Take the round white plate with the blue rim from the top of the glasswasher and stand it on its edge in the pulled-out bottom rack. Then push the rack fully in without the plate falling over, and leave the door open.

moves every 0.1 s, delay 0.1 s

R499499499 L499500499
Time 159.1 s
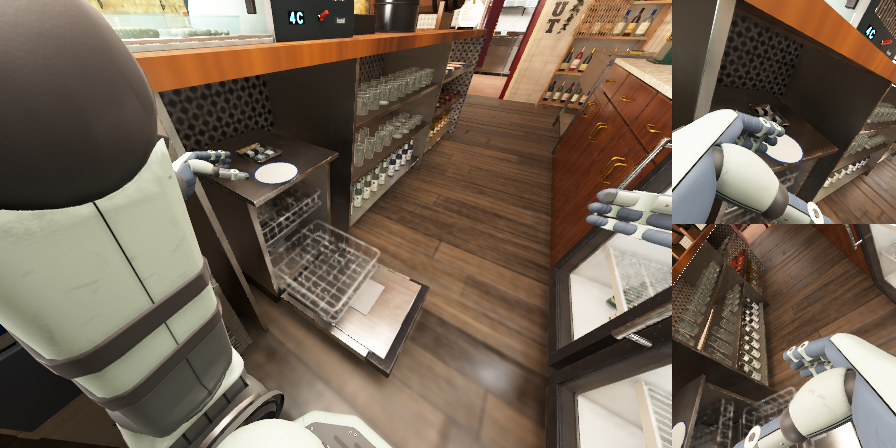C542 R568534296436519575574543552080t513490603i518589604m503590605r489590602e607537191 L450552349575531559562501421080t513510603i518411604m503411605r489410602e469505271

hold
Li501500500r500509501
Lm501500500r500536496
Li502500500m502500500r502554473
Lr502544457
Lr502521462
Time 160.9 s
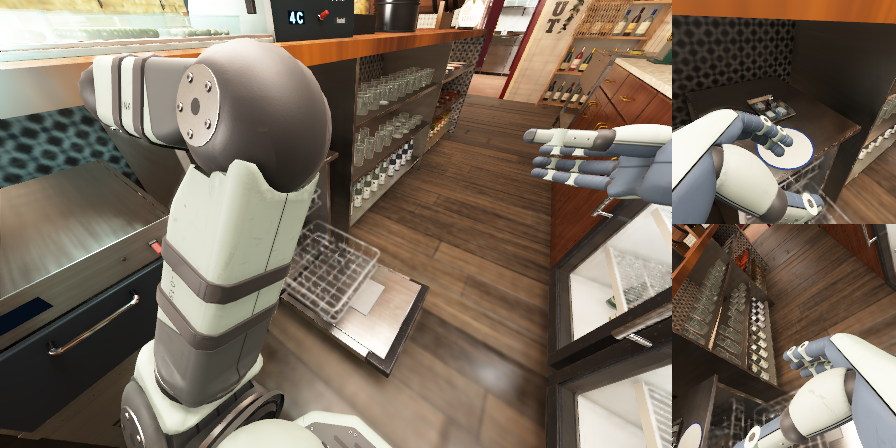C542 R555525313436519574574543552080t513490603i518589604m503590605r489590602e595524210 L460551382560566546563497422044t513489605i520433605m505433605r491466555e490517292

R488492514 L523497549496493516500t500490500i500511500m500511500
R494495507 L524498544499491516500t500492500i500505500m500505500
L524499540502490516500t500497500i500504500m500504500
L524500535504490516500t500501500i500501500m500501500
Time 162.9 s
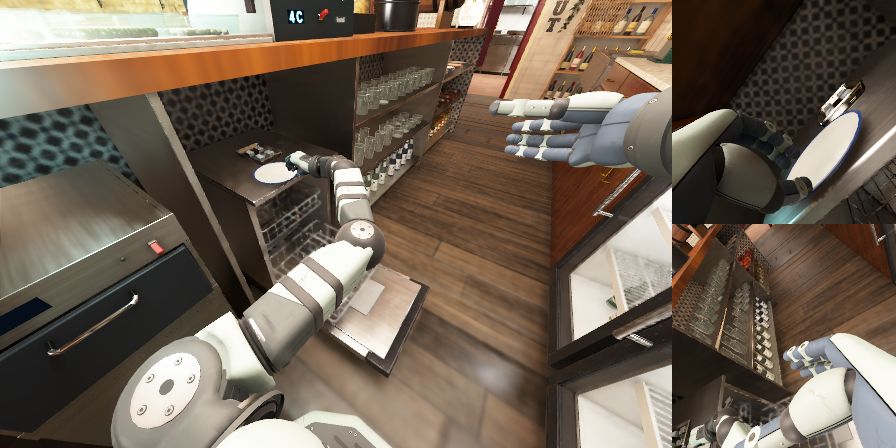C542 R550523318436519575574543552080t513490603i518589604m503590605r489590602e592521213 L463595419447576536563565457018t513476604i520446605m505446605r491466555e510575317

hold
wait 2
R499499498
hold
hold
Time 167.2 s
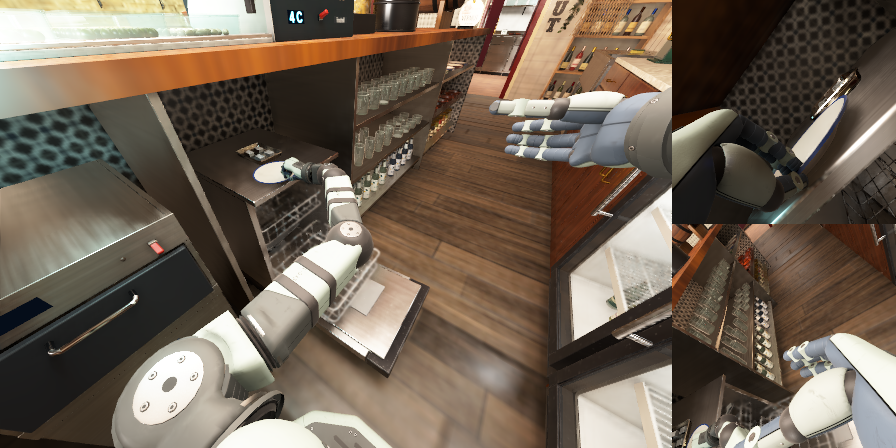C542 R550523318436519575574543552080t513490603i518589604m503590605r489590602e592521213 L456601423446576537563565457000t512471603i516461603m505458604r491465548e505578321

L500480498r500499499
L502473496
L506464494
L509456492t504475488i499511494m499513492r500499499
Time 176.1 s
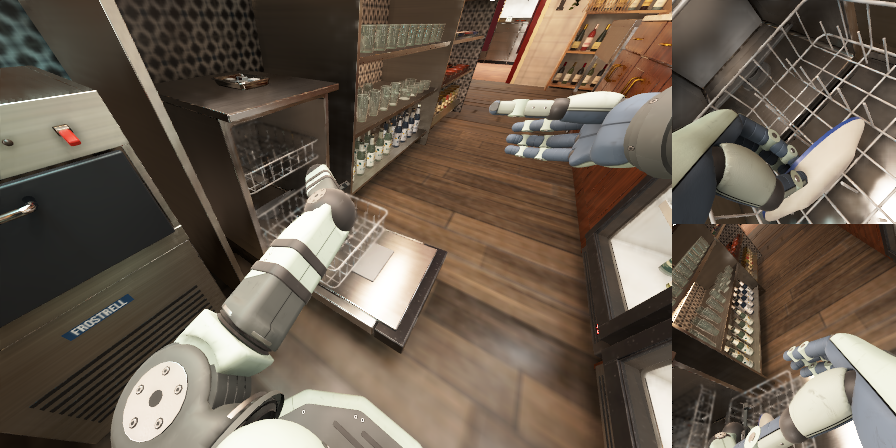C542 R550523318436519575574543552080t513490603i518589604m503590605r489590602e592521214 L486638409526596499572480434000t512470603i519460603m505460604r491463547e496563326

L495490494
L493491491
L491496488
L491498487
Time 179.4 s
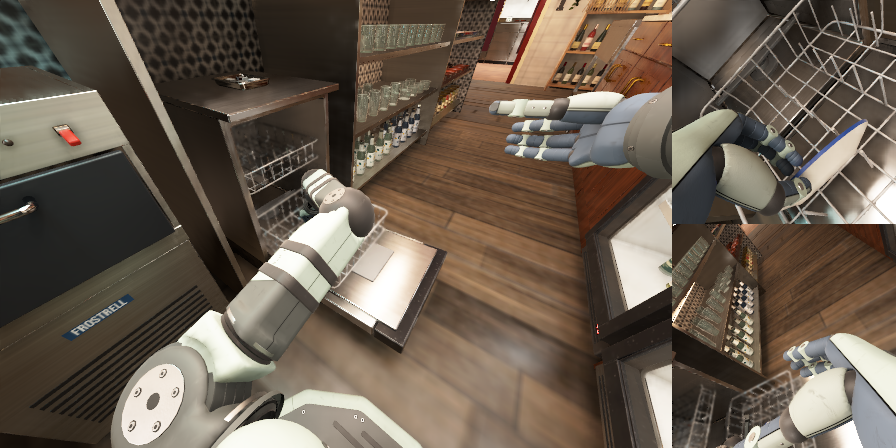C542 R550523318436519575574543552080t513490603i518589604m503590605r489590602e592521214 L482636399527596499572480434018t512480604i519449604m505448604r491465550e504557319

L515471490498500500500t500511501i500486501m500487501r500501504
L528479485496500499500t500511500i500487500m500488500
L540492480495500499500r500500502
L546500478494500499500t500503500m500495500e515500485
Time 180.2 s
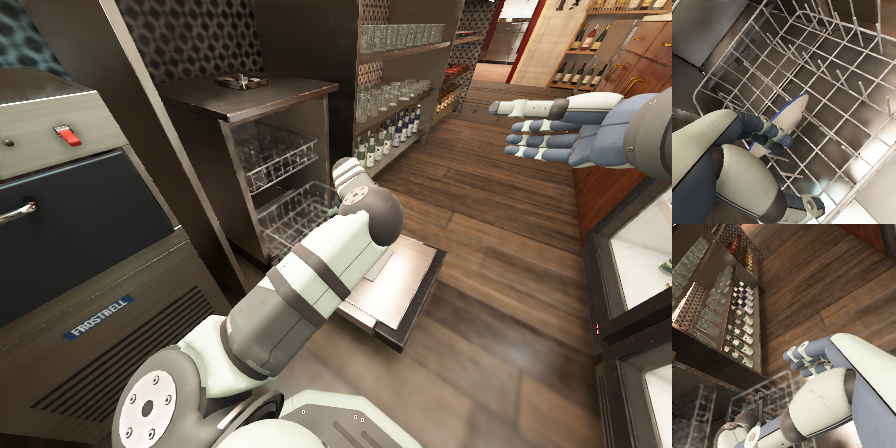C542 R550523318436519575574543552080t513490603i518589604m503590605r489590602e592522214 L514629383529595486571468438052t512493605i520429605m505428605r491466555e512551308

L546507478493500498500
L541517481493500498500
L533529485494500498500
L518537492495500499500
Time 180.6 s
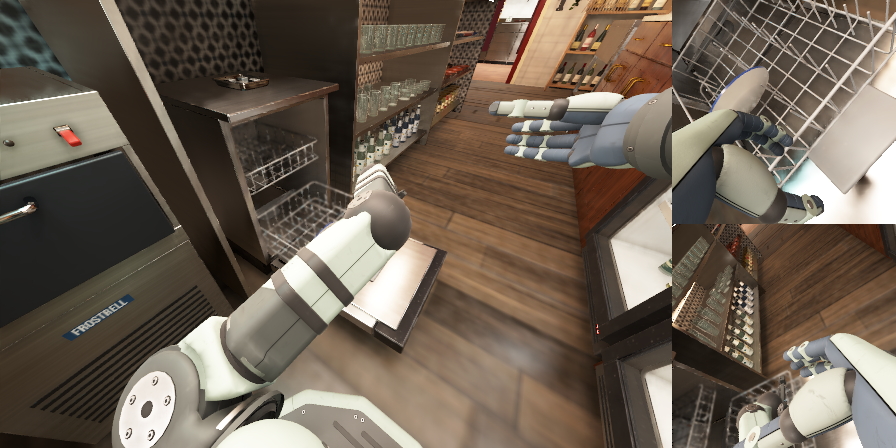C542 R550523318436519575574543552080t513490603i518589604m503590605r489590602e592522214 L531634376531592478571462441052t512493605i520429605m505428605r491466555e513555309

L505538498497500499500
L499532500498500499500
L499523500
L499512501
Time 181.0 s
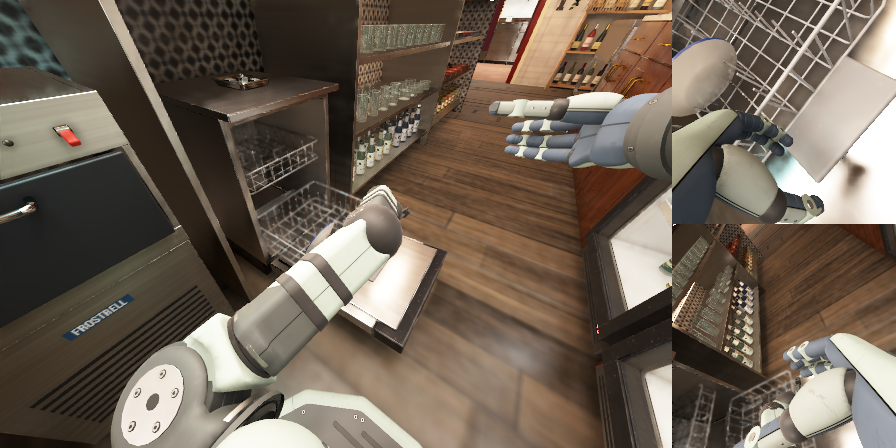C542 R550523318436519575574543552080t513490603i518589604m503590605r489590602e592522214 L533649374532591473570458442052t512493605i520429605m505428605r491466555e513563313

L499504500500500499500
hold
hold
L493499504e498507504
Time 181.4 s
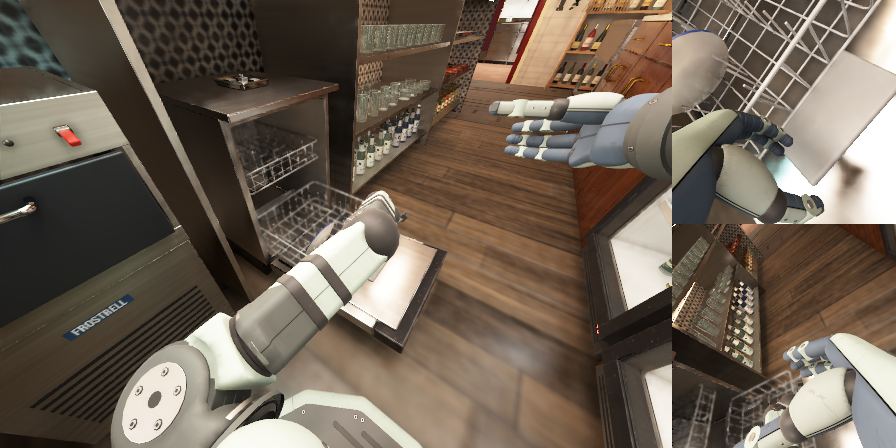C542 R550523318436519575574543552080t513490603i518589604m503590605r489590602e592522214 L533651374533591473570458443052t512493605i520429605m505428605r491466555e513564313

L486499510501500501500e496506506
L478500515503500501500e496503505
L472500519506500501500
L466501523509501502500
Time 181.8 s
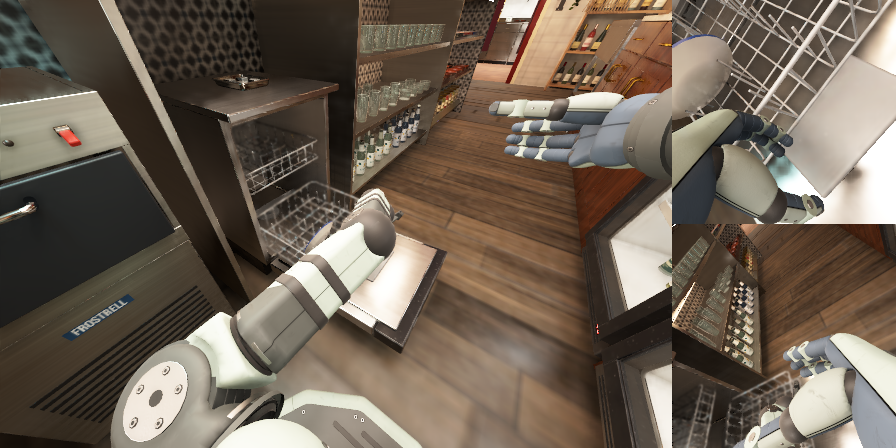C542 R550523318436519575574543552080t513490603i518589604m503590605r489590602e592522214 L527651379532592476570460441051t512493605i520429605m505430606r491466555e511565315

L463501525510501502500
L462502526511500502500m500498500
L461502526512500503500
L461502526511500503500m500498499
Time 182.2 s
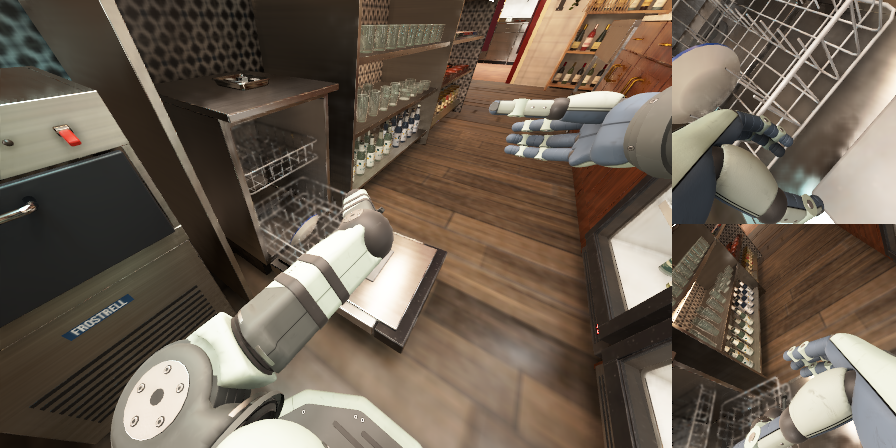C542 R550523318436519575574543552080t513490603i518589604m503590605r489590602e592521214 L511653390529595490571472435051t512493605i520429605m505429606r491466555e511567316

L461502526511500502500e494513508
L462503526511500502500e493517509
L462503526511500503500m500498500e491515510
L462502526512500502500e489513511
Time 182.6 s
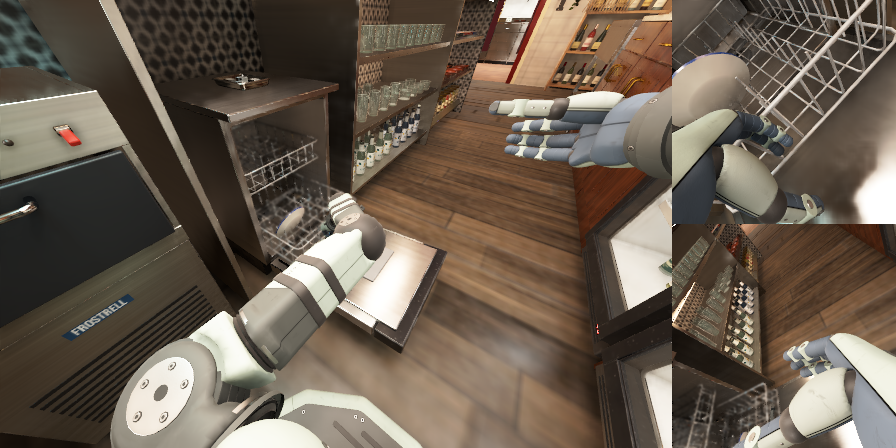C542 R550523318436519575574543552080t513490603i518589604m503590605r489590602e592522214 L494654402525597505571485432052t512493605i520429605m505428605r491466555e507573320

L462502525512500502500e488515511
L462502525511500502500
L462502526511500502500
L461501526511500502500
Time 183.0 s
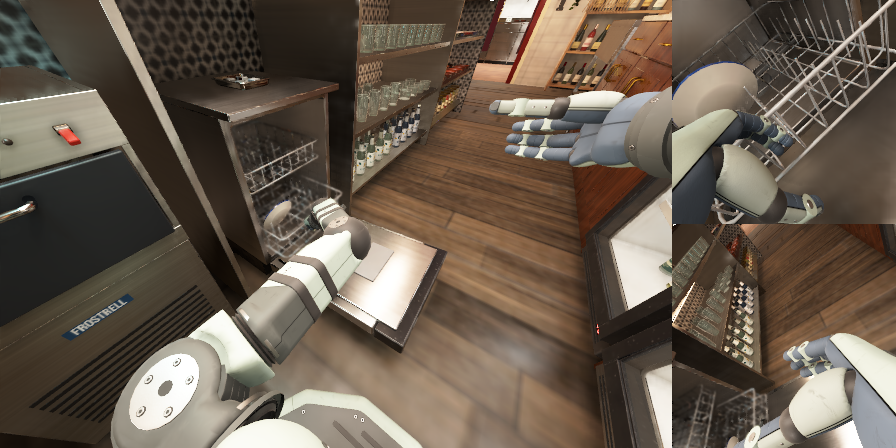C542 R550522318436519575574543552080t513490603i518589604m503590605r489590602e592521214 L478655414522595521571499430052t512493605i520429605m506428605r491466555e501578325

L463502525510501502500
L466501523507500502500m499499501
L471500520504500501500
L478499516502500500500
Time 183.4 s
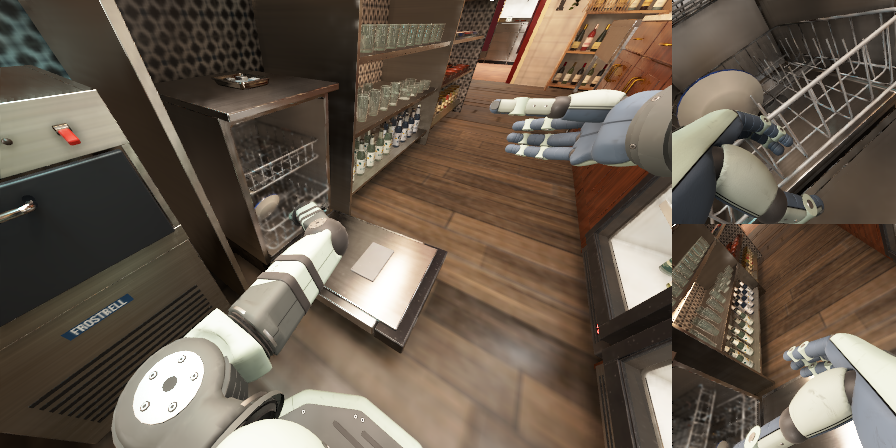C542 R550522318436519575574543552080t513490603i518589604m503590605r489590602e592521214 L462656425519593533571510430052t512493605i520429605m505427605r491466555e489584331

L484499511
L492499505m500501500
L497499501
hold
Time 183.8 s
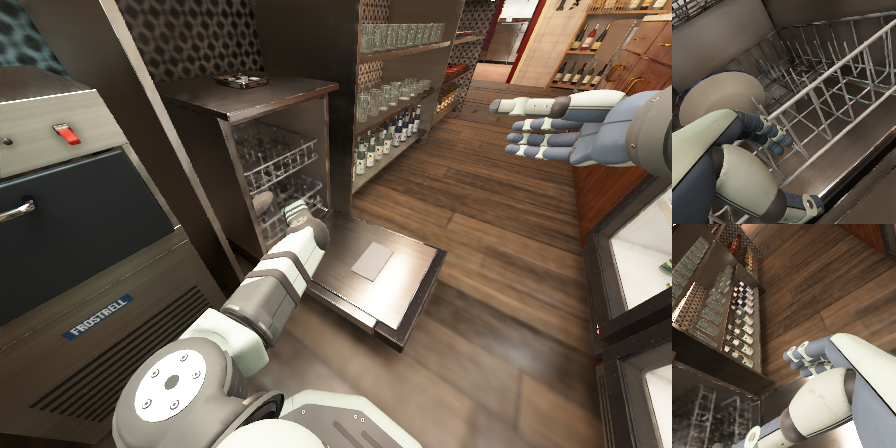C542 R550522318436519575574543552080t513490603i518589604m503590605r489590602e592521214 L456656429519592534571511430052t512493605i520429605m505427606r491466555e484585333

hold
hold
hold
L501498500
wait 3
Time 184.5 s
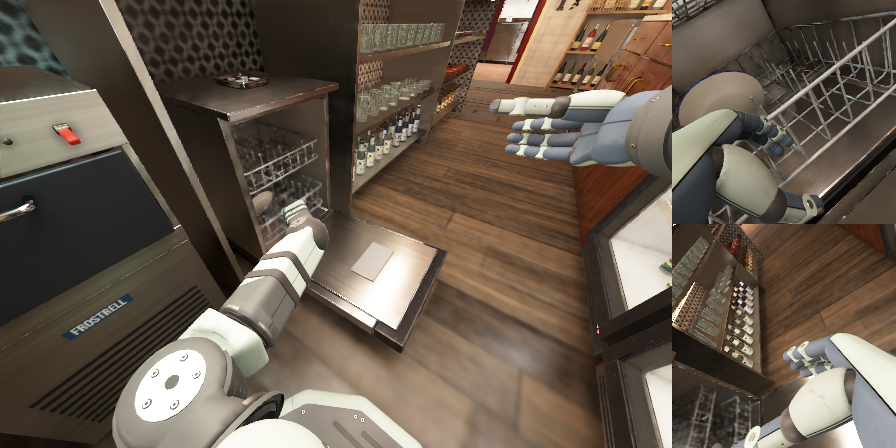C542 R550522318436519575574543552080t513490603i518589604m503590605r489590602e592521214 L456656429519592534571511430052t512493605i520429605m505428606r491466555e484585333

L499498500
L497498502
L496499503
L495499503
L495499503m501500499
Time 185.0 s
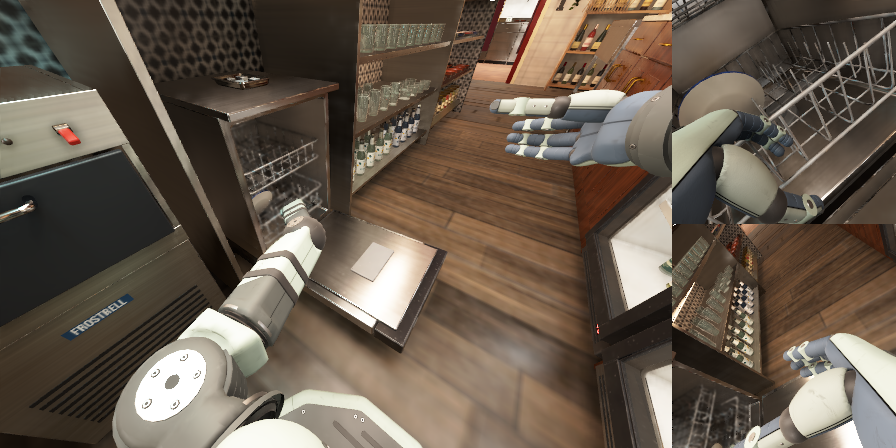C542 R550522318436519575574543552080t513490603i518589604m503590605r489590602e592521214 L455656430519592534571511430052t512493605i520429605m505428606r491466555e482586334

L495499502
L495499502
L495498503
L495498503m500498500
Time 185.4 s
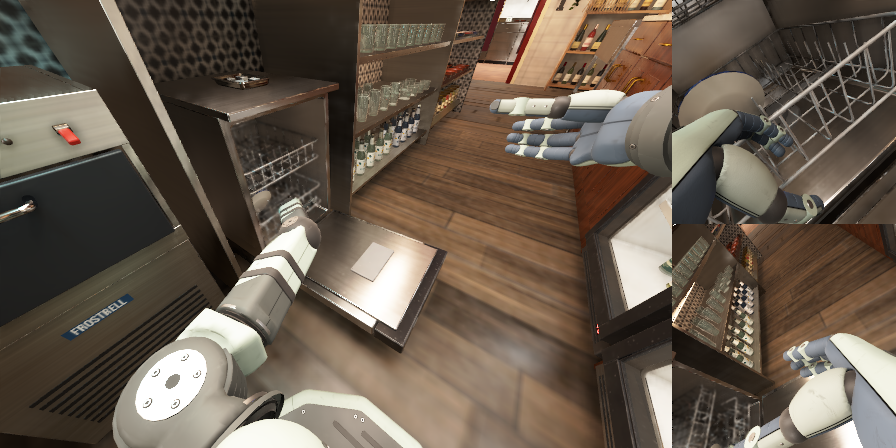C542 R550522318436519575574543552080t513490603i518589604m503590605r489590602e592521214 L453655432519592534571511430050t512493605i520429605m506432605r491466555e479586334

L500499499m500495500
Lm500493500
Lm500494500
Lm499495500
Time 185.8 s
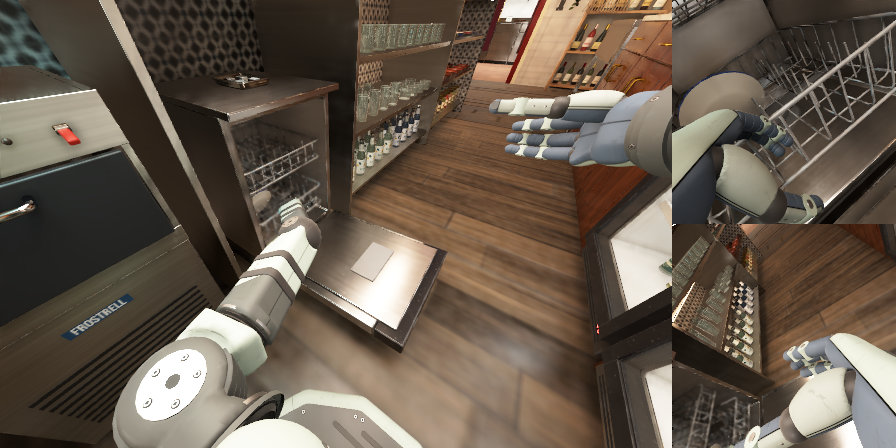C542 R550522318436519575574543552080t513490603i518589604m503590605r489590602e592521214 L454656431519592534571511430051t512493605i520429605m505429605r491466555e480586334

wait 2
L506497494t500501500i500498500m500494500
L515496487t500505500i500495500m500490500
L527494481t500508500i500492500m500491500
L533492476t500511500i500490500m500493500
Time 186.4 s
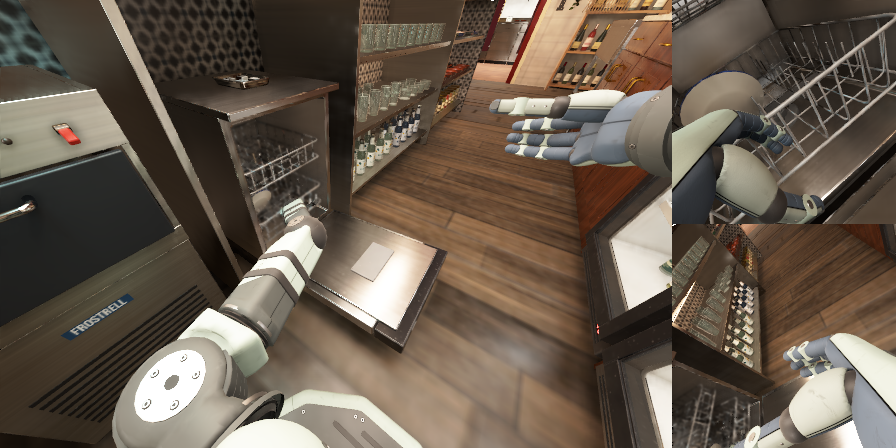C542 R550522318436519575574543552080t513490603i518589604m503590605r489590602e592521214 L458655428519592534571511430059t512495605i520426605m505421605r491466555e489583331

L534485470t500510500i500491500m500494500
L531477467i500494500e543479473
L524471469m500498500
L516470473
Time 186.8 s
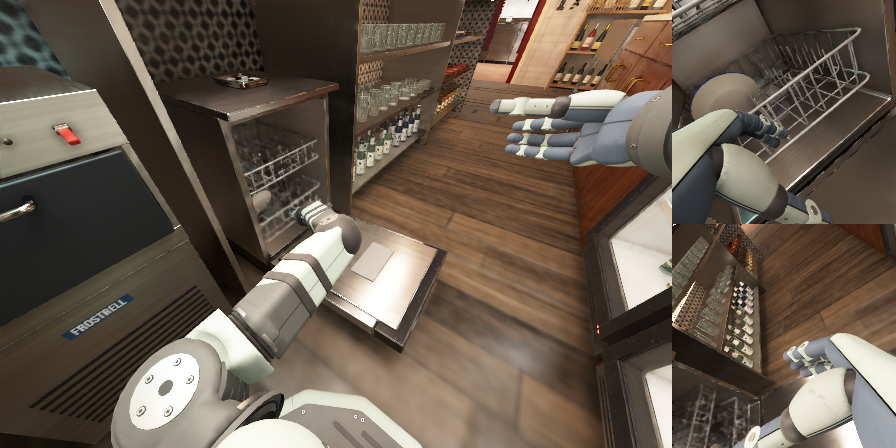C542 R550522318436519575574543552080t513490603i518589604m503590605r489590602e592521214 L472648415519592534571511430079t512507604i520415605m505415605r491466555e506574321

L510475480
L507481486
L503490492
hold
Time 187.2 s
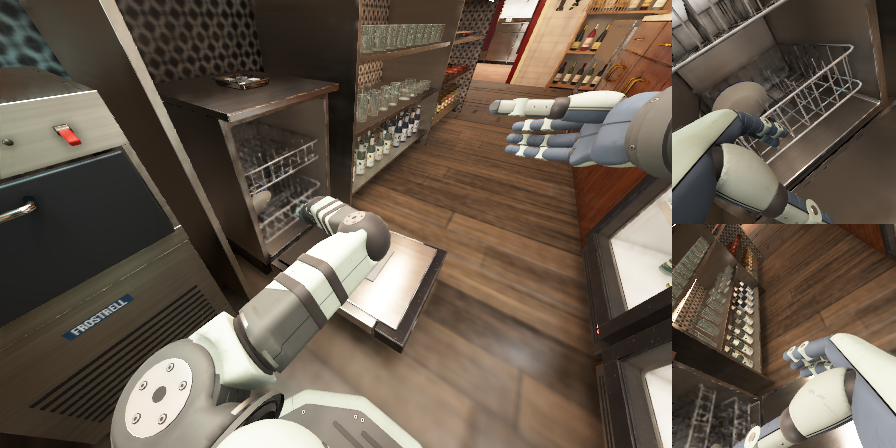C542 R550522318436519575574543552080t513490603i518589604m503590605r489590602e592521214 L476638408519592534571511430080t512507604i520415606m505414605r491466555e511567315

hold
hold
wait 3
L499500500
hold
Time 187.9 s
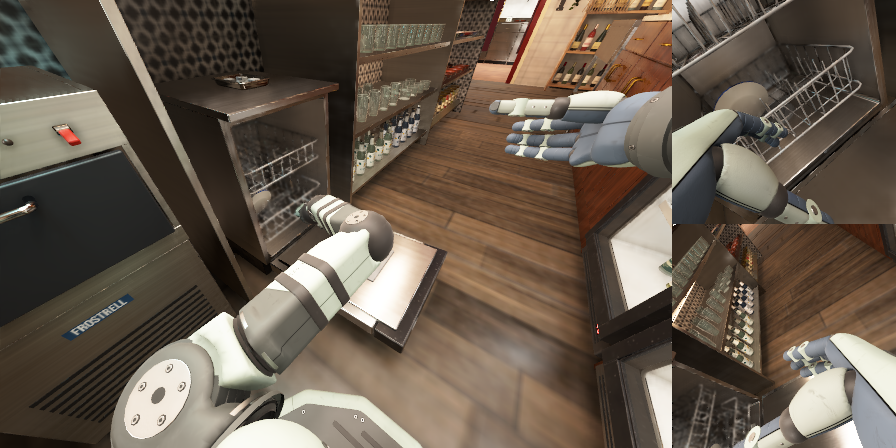C542 R550522318436519575574543552080t513490603i518589604m503590605r489590602e592521214 L476638408519592534571511430080t512507604i520415606m505414605r491466555e511567315

hold
hold
hold
hold
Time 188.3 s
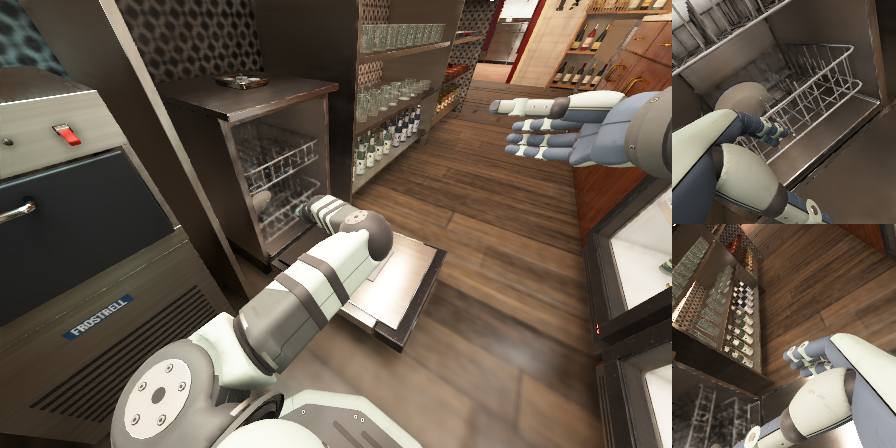C542 R550522318436519575574543552080t513490603i518589604m503590605r489590602e592521214 L476638408519592534571511430080t512507604i520415606m505414605r491466555e511567315

hold
hold
hold
hold
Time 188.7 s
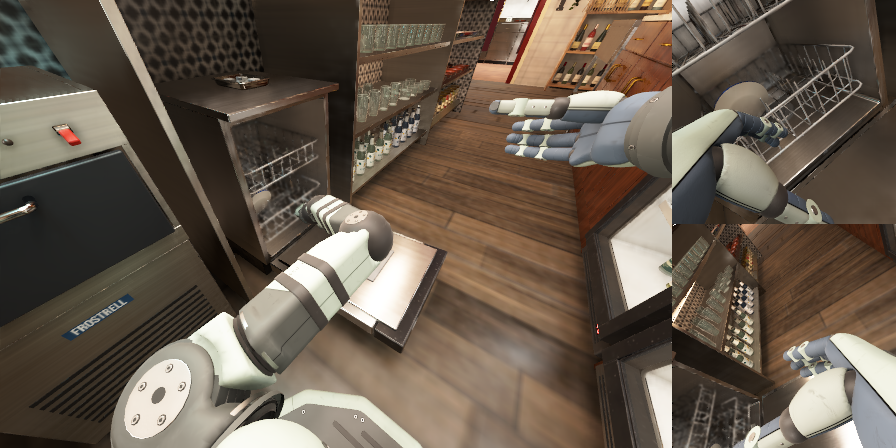C542 R550522318436519575574543552080t513490603i518589604m503590605r489590602e592521214 L476638408519592534571511430080t512507604i520415606m505414605r491466555e511567315

done
